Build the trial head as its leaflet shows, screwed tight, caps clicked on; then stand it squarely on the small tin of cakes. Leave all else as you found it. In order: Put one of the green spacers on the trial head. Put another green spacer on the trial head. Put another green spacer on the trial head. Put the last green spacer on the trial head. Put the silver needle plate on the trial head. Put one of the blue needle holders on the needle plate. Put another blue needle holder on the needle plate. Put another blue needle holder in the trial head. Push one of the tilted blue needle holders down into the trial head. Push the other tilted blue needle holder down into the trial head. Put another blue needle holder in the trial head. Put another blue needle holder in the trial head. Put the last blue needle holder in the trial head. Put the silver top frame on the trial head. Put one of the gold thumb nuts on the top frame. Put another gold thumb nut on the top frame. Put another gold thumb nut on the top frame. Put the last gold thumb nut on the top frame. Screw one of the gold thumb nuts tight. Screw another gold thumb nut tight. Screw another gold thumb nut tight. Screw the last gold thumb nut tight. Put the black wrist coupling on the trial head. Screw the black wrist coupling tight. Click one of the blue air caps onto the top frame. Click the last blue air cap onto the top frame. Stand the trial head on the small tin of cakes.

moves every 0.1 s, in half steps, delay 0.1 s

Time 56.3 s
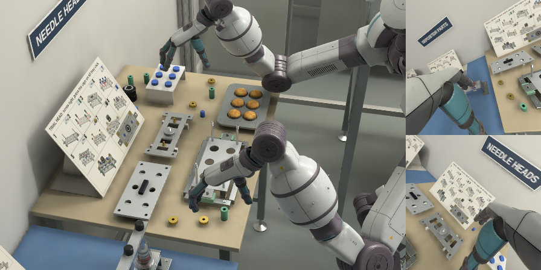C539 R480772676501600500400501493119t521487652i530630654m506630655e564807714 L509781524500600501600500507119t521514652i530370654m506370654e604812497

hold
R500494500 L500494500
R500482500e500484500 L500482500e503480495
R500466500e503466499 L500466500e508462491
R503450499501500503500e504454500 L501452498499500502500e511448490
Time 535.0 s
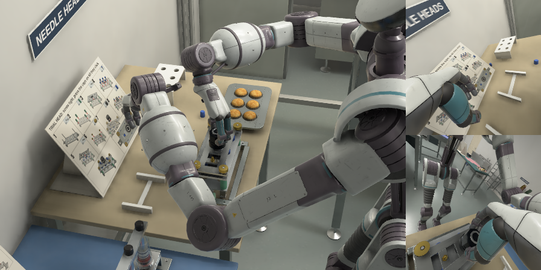C539 R508793608500600499536499407046t522523653i534589654m509590654e581750698 L445787612500600500562500421038t521471653i534413654m509413654e504777496

R501498498500520500500e516492513
R501498498500528500500
R501498498500540500500
R503498499499550502500
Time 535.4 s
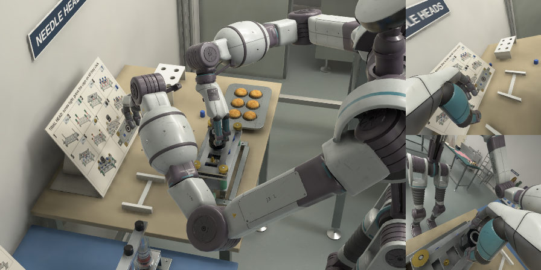C539 R508793608501600500519500402046t521523653i534589654m509590654e584749700 L445787612500600500562500421038t521471653i534413654m509413654e504778496

R503498499499558502500
R503498499499564502500
R503498499497570501500
R503498499497574501500e552486522
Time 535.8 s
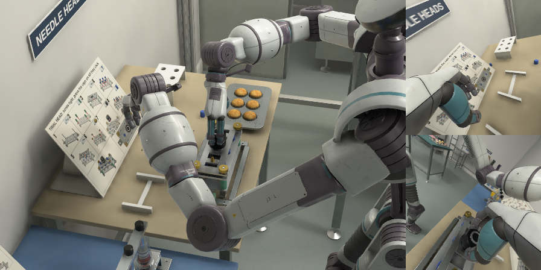C539 R508793608501600500474500403046t520523653i534589654m509590654e595748705 L445787612500600500562500421038t521471653i534413654m509413654e504778496

R504498500499576502500
R504496500499576502500
R504496500499576502500
R504496500499576502500t504517498m499491498
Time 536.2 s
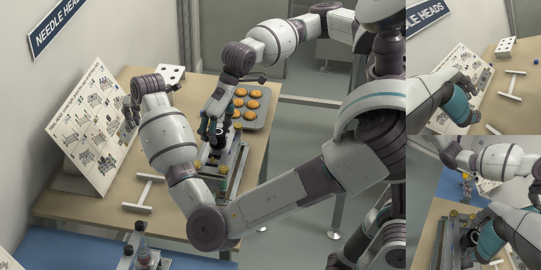C539 R508793608501600500426501432046t520523653i534589654m509591654e604747708 L445787612500600500562500421038t521471653i534413654m509413654e504778496

R504496500499572502500
R503496499499568502500
R503496499502562501500
R503498499503556499500
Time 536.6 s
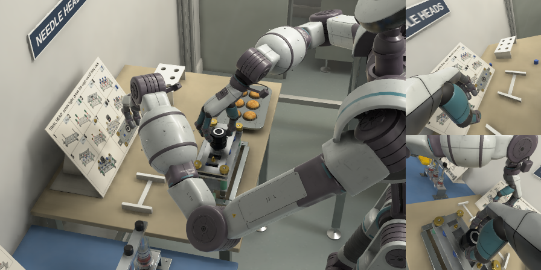C539 R508793608500600498402500478046t522524654i534590654m509591654e605753706 L445787612500600500562500421038t521471653i534413654m509413654e504778496

R502498501500546500500
R503498499500536500500e473520480
R503498499503526499500
R503498499503516499500
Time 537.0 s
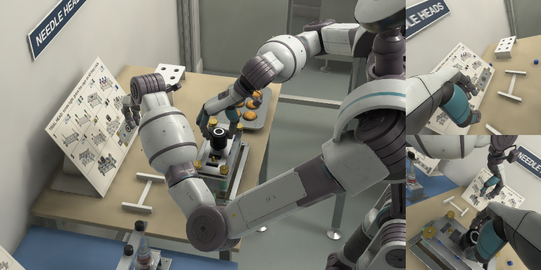C539 R508793608500600498400500507046t522524654i534590654m509590654e599760701 L445787612500600500562500421038t521471653i534413654m509413654e504778496

R503498499501508498500
hold
hold
R502496501501492498500t500509499i500494500m500495499
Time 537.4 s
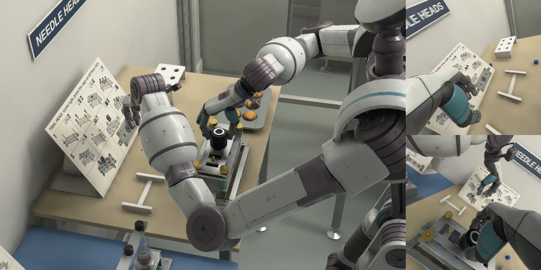C539 R508793608500600499401500515046t522523654i534590654m509590654e597762699 L445787612500600500562500421038t521471653i534413654m509413654e504778496

R503496502501480498500t500501500i500499500m500499500
R502496501501462498500t499500500i500501500m500501500
R502496501501444498500t500499500
R502496501500428500500t500499500m500501500
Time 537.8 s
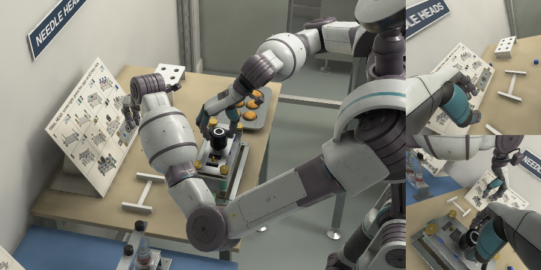C539 R508793608500600500400500500049t523522654i534592655m508592655e600759702 L445787612500600500562500421038t521471653i534413654m509413654e504778496

R500496500500420500500i500500499
R499498502500418500500t500496500i500504500m500504500
R499500502498420499500t499493499i500508499m500508499
R499502502498422499500t499493499i499510500m501510499
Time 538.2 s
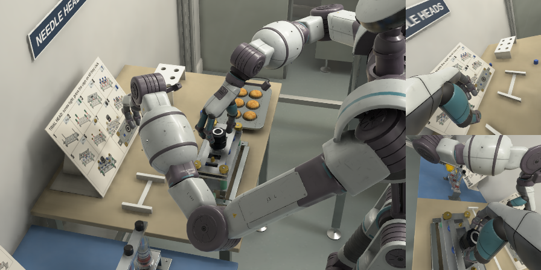C539 R509792608500600501420501440056t522520654i534595655m508597655e605749707 L445787612500600500562500421038t521471653i534413654m509413654e504778496

R496500502498422499500i500505500m501506499
R496500502498422499500t500499500m501501500
R497502501498418499500
R496502500501414498500
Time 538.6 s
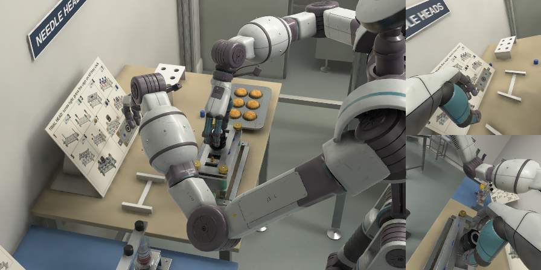C539 R508792608500600500466500406068t522514653i534602654m509603654e600746707 L445787612500600500562500421038t521471653i534413654m509413654e504778496

R496502500501416498500m500499500
R497502498501426498500e430502469
R498504499501442498500t500504500i500497500m500497500
R500500500501460498500t500507500i500493500m500494500
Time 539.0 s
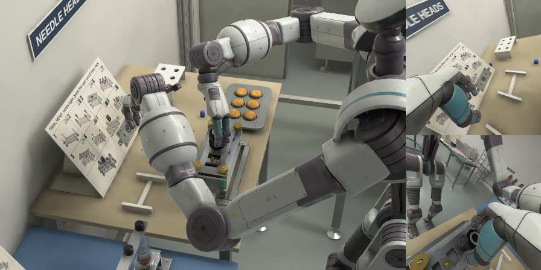C539 R508793608499600499523499403067t522515653i534602654m509602654e586748702 L445787612500600500562500421038t521471653i534413654m509413654e504778496

R503504499501478498500t500510500i500490500m500491500
Rt499511500i500489500m500490500
R500500500501498498500t499498500i500489500m500489500
Rt500499499i500498500m500493500
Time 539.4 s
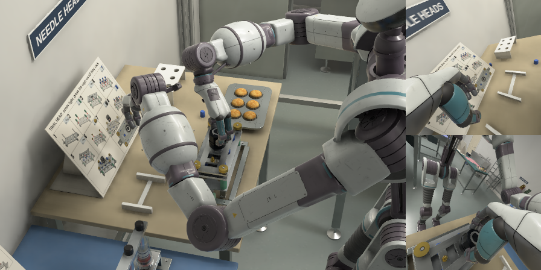C539 R508793609500600499536499407049t522521654i534590655m509592654e581748699 L445787612500600500562500421038t521471653i534413654m509413654e504777496

Rt500506499m499499500
Rt501515498i499499499m499499499
R499500502t501520497i499494499m499497498
R500500500500502500500m500495498
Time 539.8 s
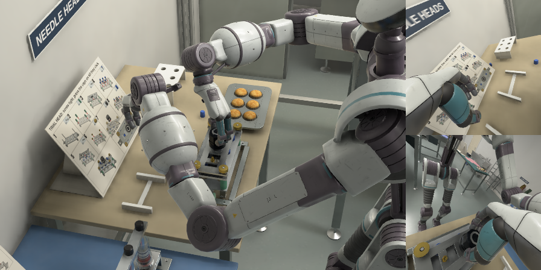C539 R508793608500600499536499407049t522521653i534589654m509590655e581748699 L445787612500600500562500421038t521471653i534413654m509413654e504777496

R499500497500506500500t501518498i499491499m500492498
R499498497500514500500
R501498498500524500500t501517497
R501500498500534500500t501518497i499492498
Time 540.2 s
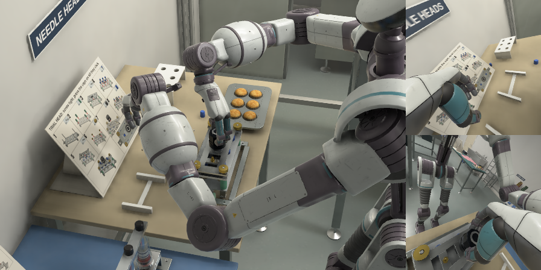C539 R508793608501600499531499405047t521522653i534588655m509590654e582748699 L445787612500600500562500421038t521471653i534413654m509413654e504777496

R501500498499544502500
R501498498499552502500
R503498499499560502500e554486528
R503498499499566502500
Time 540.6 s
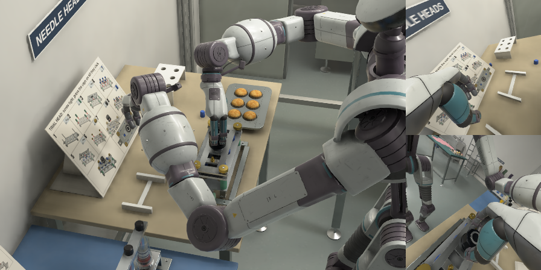C539 R508793608501600500494500400047t521522653i534588654m509590654e590748703 L445787612500600500562500421038t521471653i534413654m509413654e504777496

R502498501497572501500
R503498502497574501500
R504498500499576502500
R504498500499576502500
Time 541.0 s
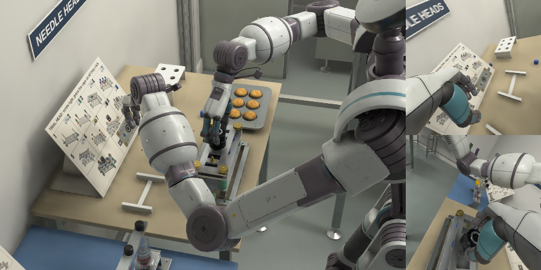C539 R508793608501600500444501417047t520523653i534589654m509591655e601745708 L445787612500600500562500421038t521471653i534413654m509413654e504778496

R504498500499576502500
R504498500499574502500
R503498502499572502500t503516497m500490497
R503496502502566501500
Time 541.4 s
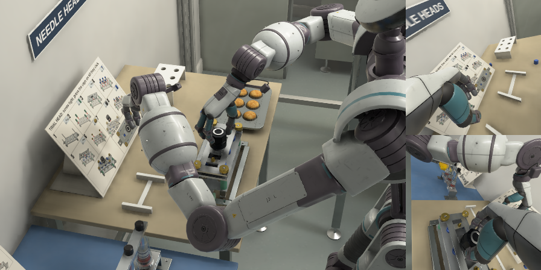C539 R508793608501600499409500460047t521523653i534589655m509592655e605749708 L445787612500600500562500421038t521471653i534413654m509413654e504778496

R503496502502560501500e473532480
R503498502500552500500
R504496500501542498500
R504496500503532499500
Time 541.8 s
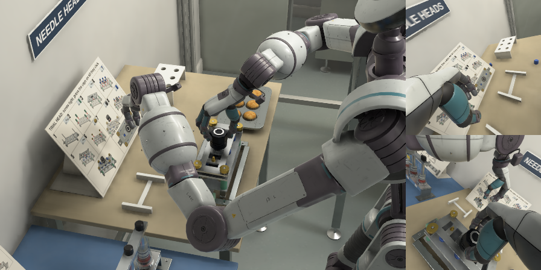C539 R508793608500600498400500501047t522523653i534590655m509591654e601756704 L445787612500600500562500421038t521471653i534413654m509413654e504778496

R502498501503522499500
R502498501501514498500
hold
hold
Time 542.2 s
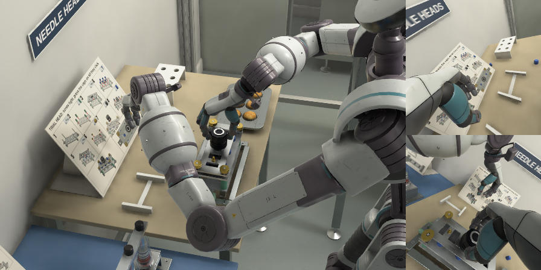C539 R508793608499600499401499515047t522523653i534589655m509591654e597760700 L445787612500600500562500421038t521471653i534413654m509413654e504778496

R503496502501490498500t500514498i499492499m500492498
R505494503501480498500t500506499i499497499m500497499
R505494503501462498500t499500500i500500499m500501500
R502494504503446499500t499499500i500501500
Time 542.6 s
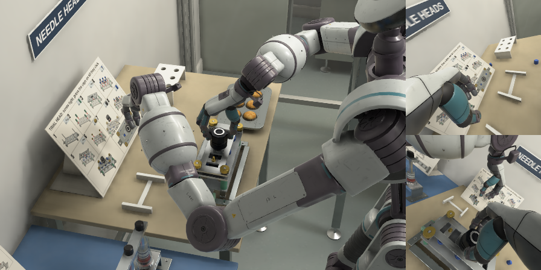C539 R509793608500600499400500505048t523523653i534591655m509592654e599759701 L445787612500600500562500421038t521471653i534413654m509413654e504778496

R501496503503430499500e533444533
R499498502501418498500t500499500m500501500
R497498501498416499500t500497500i500501500m500502500
R497500501498420499500t500494500i500506500m500506500
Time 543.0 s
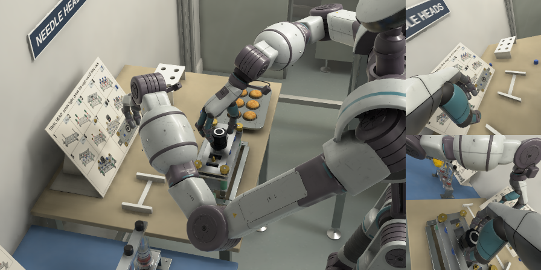C539 R509792608500600501412501453052t522521653i534593655m509594655e604749707 L445787612500600500562500421038t521471653i534413654m509413654e504777496

R499500502498422499500t499493500i499510500m500509500
R498500503498422499500m500508500
R498502503498422499500t499498500i500503500m500503500
R497502501501418498500m500499500
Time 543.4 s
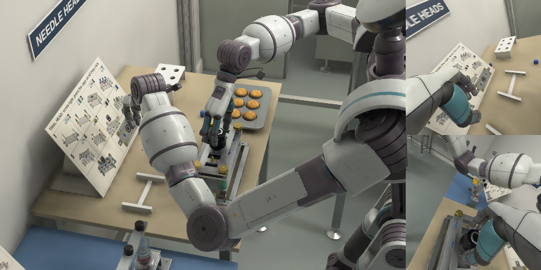C539 R509792608500600500446500416067t522515654i534602655m509602655e602743709 L445787612500600500562500421038t521471653i534413654m509413654e504778496

R496500500501414498500
R496502500501416498500
R496502500501426498500
R498502499501442498500t500503500i500497500m500497500
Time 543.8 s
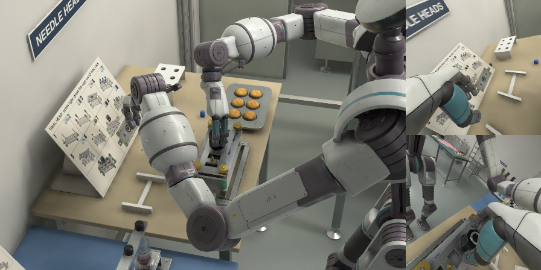C539 R508793608499600499511500401067t521514654i534602655m509602655e590746704 L445787612500600500562500421038t521471653i534413654m509413654e504778496

R498500499501460498500t500507500i500493500m500493500
R500500500501478498500t500510500i500491500m500490500
R500500500501490498500t500511500i500489500m500489500
Rt500498500i500489500m500489500
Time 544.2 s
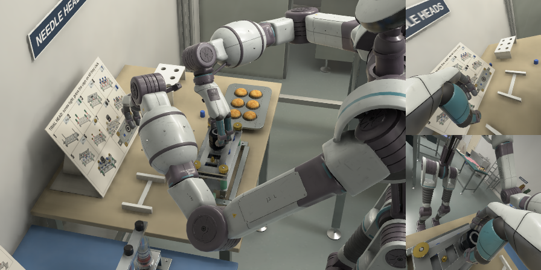C539 R508793608500600499536499407052t521521654i534594655m509593655e581747700 L445787612500600500562500421038t521471653i534413654m509413654e504778496

Ri500494500m500498500
Rt500504499i499499499m500498499
Rt501514498i499498499m500497498
Rt501520497i499495499m500494498
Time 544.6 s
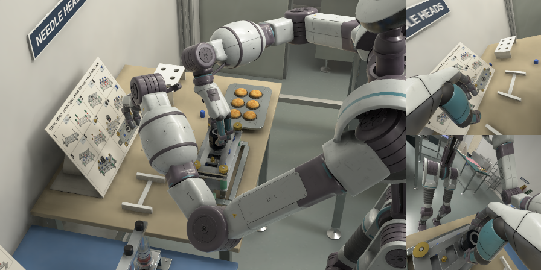C539 R508793608500600499537499407049t521519653i534589655m509589655e580747699 L445787612500600500562500421038t521471653i534413654m509413654e504778496

Rt501519497i499493499m500493498
R500500500t501519497i499491498m500491498
R501500498500504500500t501518497
R501500498500510500500
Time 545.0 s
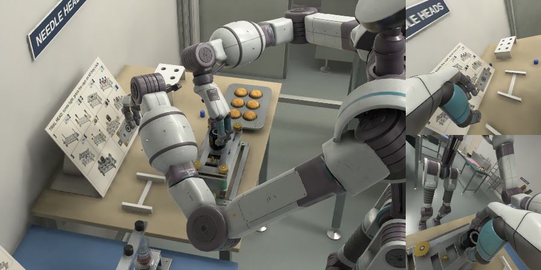C539 R508793608500600499537499407047t521522653i534589655m509590655e580747699 L445787612500600500562500421038t521471653i534413654m509413654e504778496

R500500500500520500500e517492511
R502500501500530500500
R502500501500540500500
R502498501500548500500
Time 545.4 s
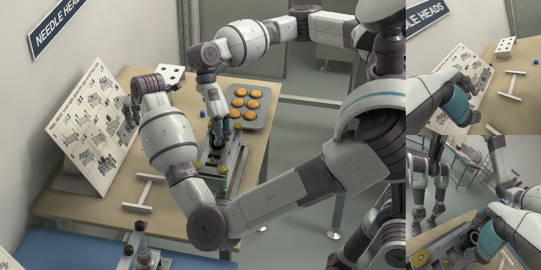C539 R508793608500600500523500403046t521522653i534588654m509589655e584746701 L445787612500600500562500421038t521471653i534413654m509413654e504777496

R502498501499556502500
R503498502499564502500
R503498502497570501500e558484525
R503498502497574501500
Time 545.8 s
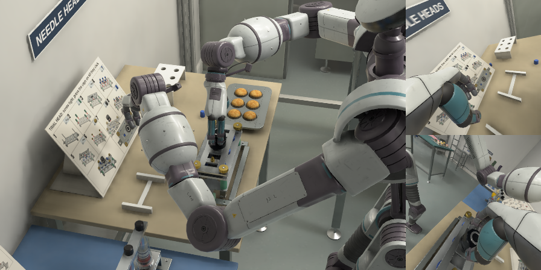C539 R508793608501600500476500403046t520522653i534588654m509590655e594745706 L445787612500600500562500421038t521471653i534413654m509413654e504778496

R505498503499576502500
R506498502499576502500t505517498m499490497
R506498502499576502500
R505498503499576502500t508517498m499488497
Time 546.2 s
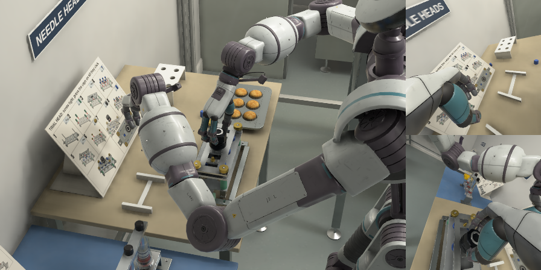C539 R508793608501600500428500430046t517523653i534589655m509591655e603744709 L445787612500600500562500421038t521471653i534413654m509413654e504778496

R502496504499562502500
R501500503500482500500
Rt507514498m498485496
R498500506500482500500t501514497m499485496
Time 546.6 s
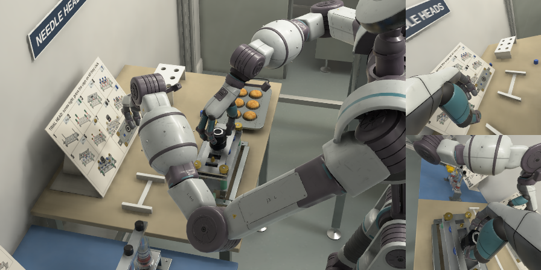C539 R509793607501600499419500442045t526525654i534588654m509592655e605746709 L445786611500600500562500421038t521471653i534413654m509413654e504778496

Rt496514497m500487496
hold
Rt495518496i499490498m500485495
Rt495521496i499489498m500484495
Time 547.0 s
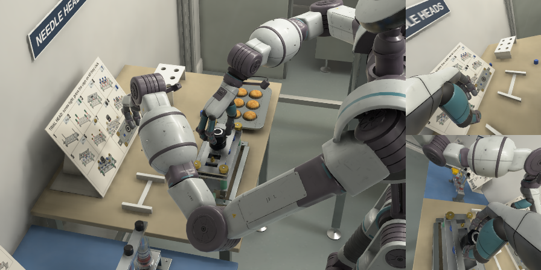C539 R508793607501600499420500440044t527525653i534588654m508592655e604745709 L445787612500600500562500421038t521471653i534413654m509413654e504778496

R501500506500502500500t495521495
R501498510502508501500
R501498513501514503500t494521495
R501498513501524503500
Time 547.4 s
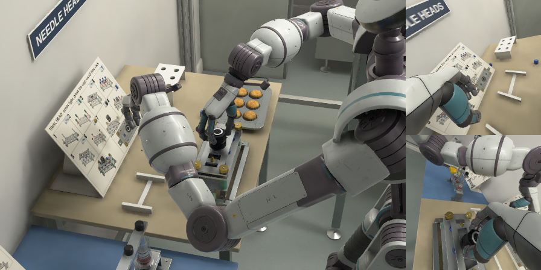C539 R508793607501600499418500442044t526526653i534588655m508592655e605745709 L445787612500600500562500421038t521471653i534413654m509413654e504778496

R501498513502528501500t495520495m500482494
R499498513502526501500
R499498513502520501500
Rt501519496m498479494
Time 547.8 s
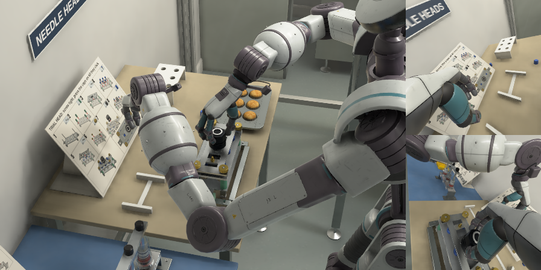C539 R509793607500600499410499456044t520527653i535587655m511595656e605748708 L445787611500600500562500421038t521471653i534413654m509413654e504778496

hold
Rt504519496m497479494
hold
R501500503500500500500
hold
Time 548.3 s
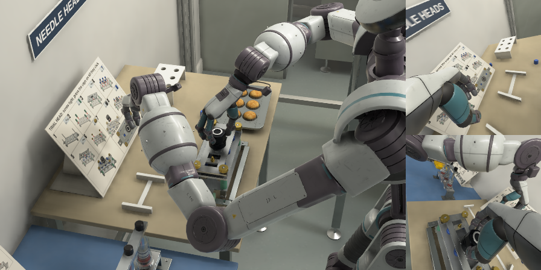C539 R509793607499600499409499459044t519527653i535587655m510595656e605748708 L445787611500600500562500421038t521471653i534413654m509413654e504778496

hold
Rt506520496m499480493
hold
R500500500500500500500
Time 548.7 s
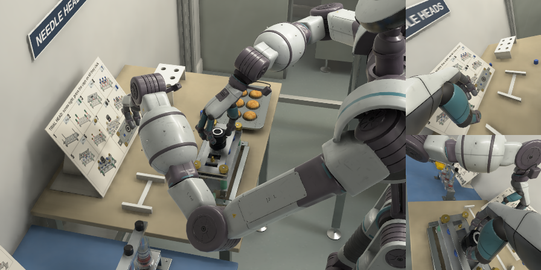C539 R509793606499600499409499458044t519526653i534586654m510594655e605748708 L445787612500600500562500421038t521471653i534413654m509413654e504778496

hold
hold
hold
R500500500500500500500
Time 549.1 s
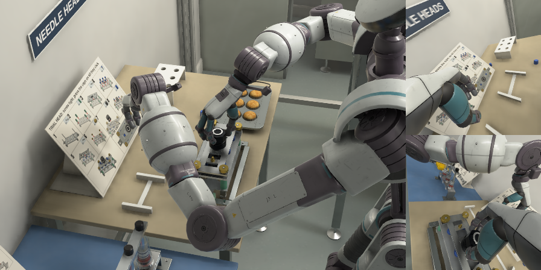C539 R509793606500600499410499457044t519525653i534585654m509593655e605748708 L445787612500600500562500421038t521471653i534413654m509413654e504778496

Rt506521496i499493498
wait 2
Rt505516497i499495499m499486496
Rt501506499i500498500m500495499
Rt499500500i500501500m500501500
Rt500499500
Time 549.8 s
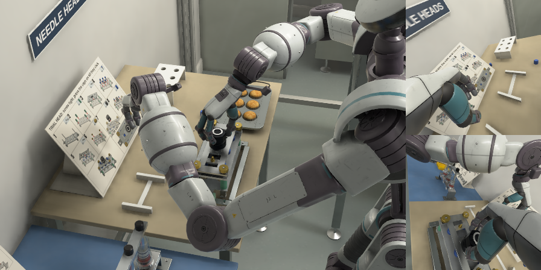C539 R509794606500600499410499456044t520525653i534585654m509593655e604748708 L445787612500600500562500421038t521471653i534413654m509413654e504778496

Ri500501500m500501500
Rt500499500i500501500
Rt500497500i500503500m500502500
Rt500493500i500510500m500506500
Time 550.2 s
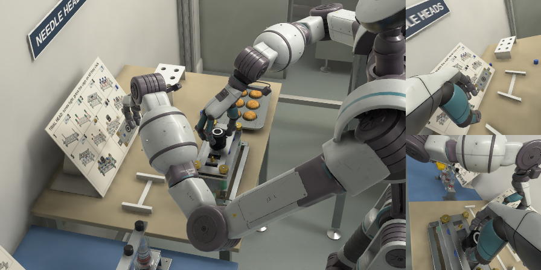C539 R509793606500600499410499457048t520523653i534587654m509595655e605749708 L445787612500600500562500421038t521471653i534413654m509413654e504778496

Rt501491500i499513500m500510499
Rt501494500m500506499
Rm500501499
Rt501500500m500498500
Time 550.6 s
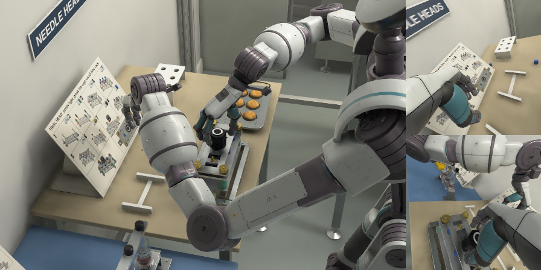C539 R509793606500600499410499457067t520515653i534600654m509604654e605749708 L445787612500600500562500421038t521471653i534413654m509413654e504778496

hold
R499496509503504499500
R500492519503508499500
R500490514
R500490504500504500500
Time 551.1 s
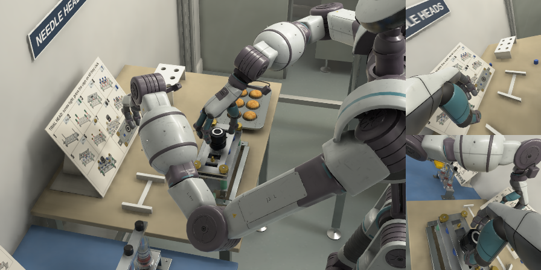C539 R509793608500600500409500460066t521515653i533600654m509602654e605748708 L445787612500600500562500421038t521471653i534413654m509413654e504778496

R500474500
R498458503t500502500i500498500m500498500
R483454520501504498500t500506500i500495500m500495500
R465462539500510500500t500509500i500491500m500492500
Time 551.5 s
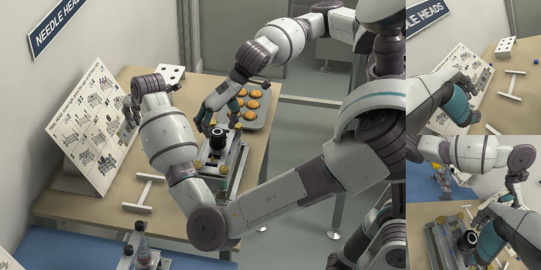C539 R508787609500600500408500461065t521515653i533600654m509601654e604746709 L445787612500600500562500421038t521471653i534413654m509413654e504778496

R448480559500516500500t500511500i500490500m500490500
R433494574500520500500t500510500i500489500m500489500
R427500579500522500500t500509500i500490500m500489500e492490502
R427500579500522500500t500508500i500496500m500495500
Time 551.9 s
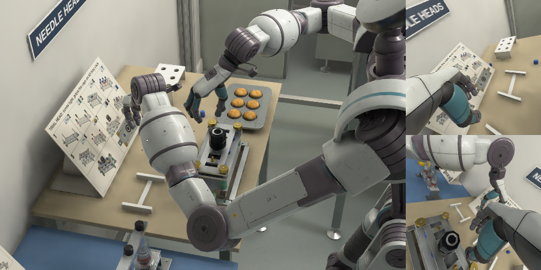C539 R498782621500600500404500471042t521526653i533589654m509590654e603743709 L445787612500600500562500421038t521471653i534413654m509413654e504778496

R428500578502522501500t500502500i500497500m500495500
R428500578502522501500t500503500i500498500
R431502577502522501500t500501500m500498500
R428502578501522503500t501509498i500495499m500496498
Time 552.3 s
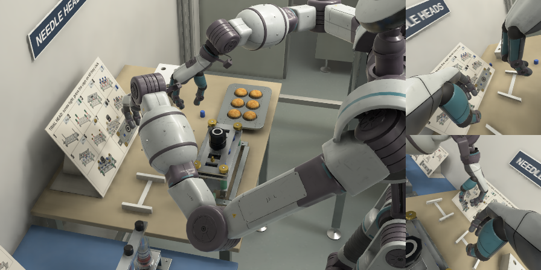C539 R482782638501600500401501488030t521532653i533583654m509582654e600742709 L445787612500600500562500421038t521471653i534413654m509413654e504778496

R428502578501522503500t500501500i500500501m499500500e474498493
R428502578502522501500t500504500i500499500m500498500e468496491
R428500578502522501500t499497501i500502500m500502501e465498487
R428502578502522501500i500501500
